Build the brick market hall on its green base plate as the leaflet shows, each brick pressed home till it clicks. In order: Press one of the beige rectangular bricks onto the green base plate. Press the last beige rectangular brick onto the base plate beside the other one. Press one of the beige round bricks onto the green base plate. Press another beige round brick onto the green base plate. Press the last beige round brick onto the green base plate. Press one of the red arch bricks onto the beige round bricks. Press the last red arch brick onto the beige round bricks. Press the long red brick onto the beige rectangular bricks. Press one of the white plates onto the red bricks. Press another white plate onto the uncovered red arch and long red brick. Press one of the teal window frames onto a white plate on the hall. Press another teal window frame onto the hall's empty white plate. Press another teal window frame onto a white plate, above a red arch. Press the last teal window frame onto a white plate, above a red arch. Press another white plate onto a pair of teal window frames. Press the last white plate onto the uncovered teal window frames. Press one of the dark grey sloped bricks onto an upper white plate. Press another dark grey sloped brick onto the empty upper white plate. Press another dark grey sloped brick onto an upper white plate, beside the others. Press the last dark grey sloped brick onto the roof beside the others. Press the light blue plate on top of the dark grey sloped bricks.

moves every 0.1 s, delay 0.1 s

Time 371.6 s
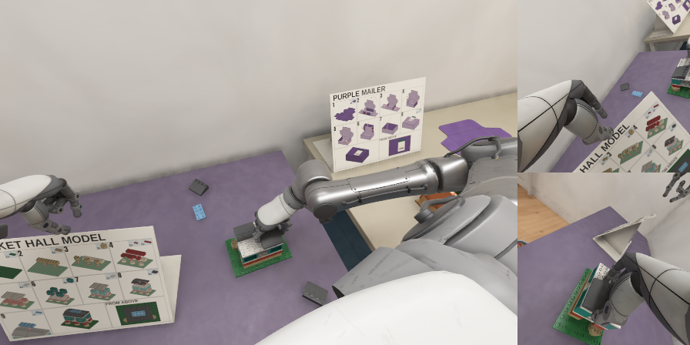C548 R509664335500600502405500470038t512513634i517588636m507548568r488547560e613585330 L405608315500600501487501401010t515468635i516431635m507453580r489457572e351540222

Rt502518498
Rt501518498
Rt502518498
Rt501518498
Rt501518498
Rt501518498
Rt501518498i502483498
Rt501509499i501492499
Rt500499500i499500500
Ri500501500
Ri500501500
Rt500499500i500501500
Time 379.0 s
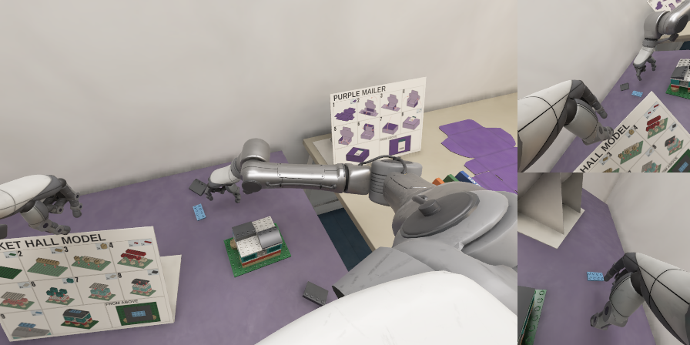C548 R469669372501600499402501518049t511506634i516596636m507547581r489543571e578609340 L405608315500600501487501401010t515468635i516431635m507453580r489457572e351540221

R462511537502515500500
R462510537502514501500
R463511536502514501500
R465511535502514500500
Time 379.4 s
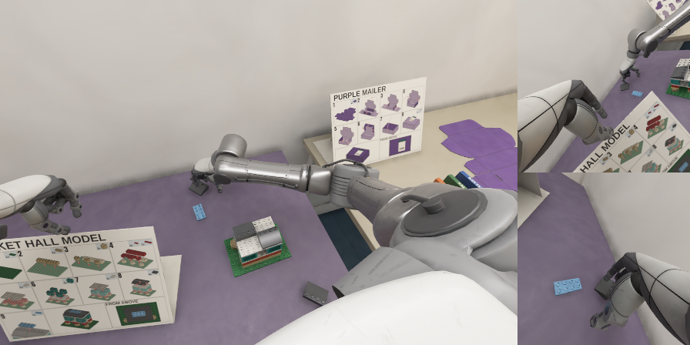C548 R452674389500600499408501539050t511506634i516597636m507547581r489543571e557614341 L405608315500600500487501401010t515468635i516431635m507453580r489457572e351540221

R471512529502514500500
R480512521502513500500
R488511512502510500500
R496507504501506500500
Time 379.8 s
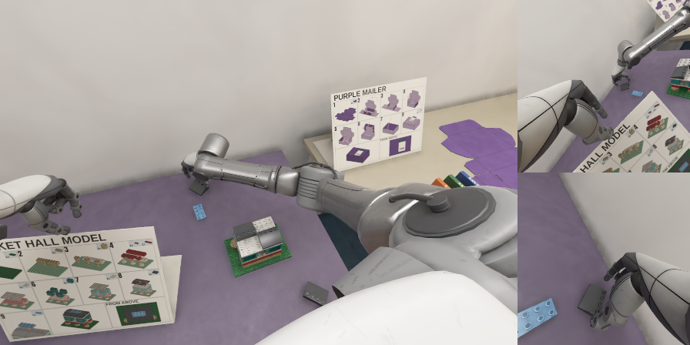C548 R441680400501600499417501555050t511506634i516597636m507547581r489543571e538615340 L405608315500600500487501401010t515468635i516431635m507453580r489457572e352540221

R500504500501503501500
hold
hold
R501499500
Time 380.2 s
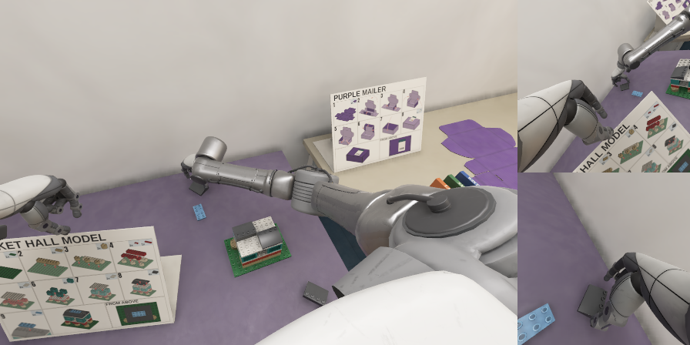C548 R440682400500600500419500559050t511506634i516597636m507547581r489543571e534617338 L405608315500600501487501401010t515468635i516431635m507453580r489457572e351540221

hold
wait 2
R502502499
R502507500
R501512500
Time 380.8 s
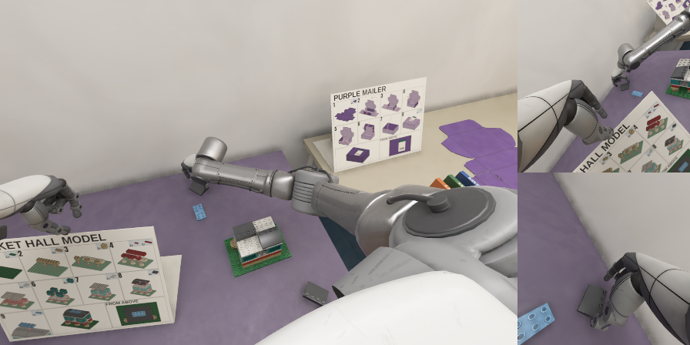C548 R441683401500600500419500559050t511506634i516597636m507547581r489543571e534617338 L405608315500600501487501401010t515468635i516431635m507453580r489457572e351540221

R501515500500501500500
R501513499
R501508499
R501503499
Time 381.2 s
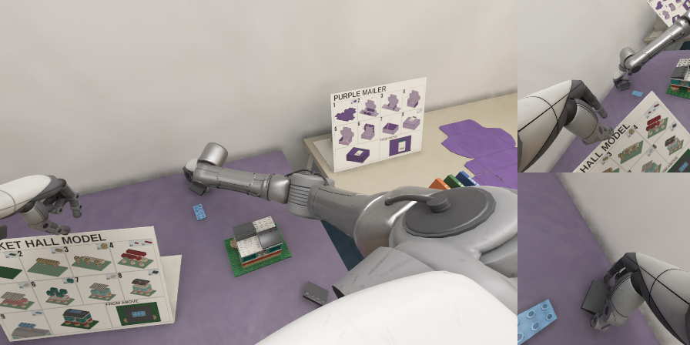C548 R441689401500600500420500559050t511506634i516597636m507547581r489543571e532618337 L405608315500600501487501401010t515468635i516431635m507453580r489457572e351540221

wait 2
Rt500501500i500497500
Rt501503500i500496500
Ri500496500
Ri500496500
Rt501503500i500496500
Ri500496500
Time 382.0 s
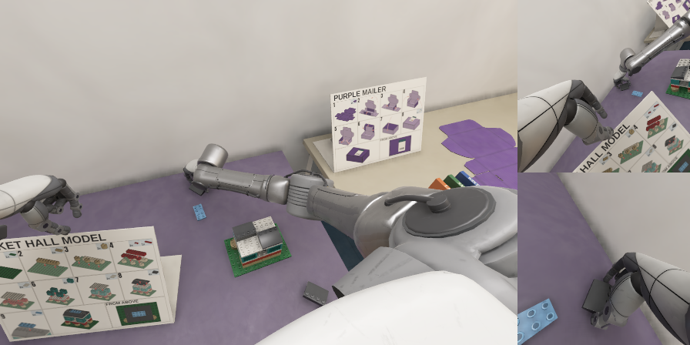C548 R441689401500600500420500559044t512509634i516591636m507547581r489543571e531618336 L405608315500600501487501401010t515468635i516431635m507453580r489457572e351540221

Rt501503500i500495500
Ri500495500
Rt500502500i500495500
Rt500504500i500495500m500500499
Rt500511499i501489499m500500496r500500497
Rt501518499i502484498
Rt501517499m500500496r500500497
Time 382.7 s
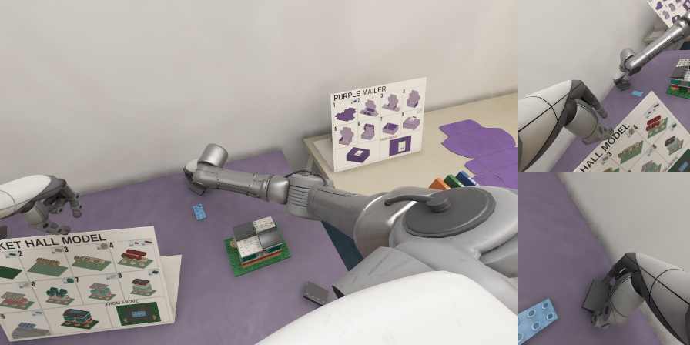C548 R441689401500600500420500559040t512510634i516586636m507547579r489543571e531618336 L405608315500600501487501401010t515468635i516431635m507453580r489457572e351540221

Rt501518498i501482497m500500497r500500497
R501498499t501518498m500500497r500500497
R501495499t501518498m500500497r500500497
R501489499500499500500t501518498m500500497r500501497
